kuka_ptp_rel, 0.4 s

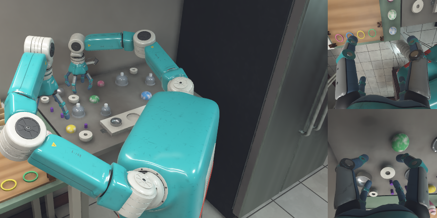R joints 91 70 -90 71 -74 82 103, 551 -435 70, 0 0 -100, -9 100 0, 81, tips 0 -48 123, 47 0 123, 0 47 124, -47 0 123. L joints 117 42 -67 85 -62 107 -15, 412 75 301, 0 0 -100, 0 -100 0, 126, tips 0 73 123, 73 0 123, 0 -73 123, -73 0 123. Torso joints 360. Base. Camera -139 947 1023, 16 -81 -57, -96 -26 10

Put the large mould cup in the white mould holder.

R: PTP_REL {A1 -2.22, A2 -10.46, A3 0.33, A4 -22.74, A5 0.51, A6 1.65, A7 -11.72}
R: GRIP(82.0)
L: PTP_REL {A1 0.04, A2 0.03, A3 0.03, A4 0.12, A5 0.04, A6 -0.01, A7 0.11}
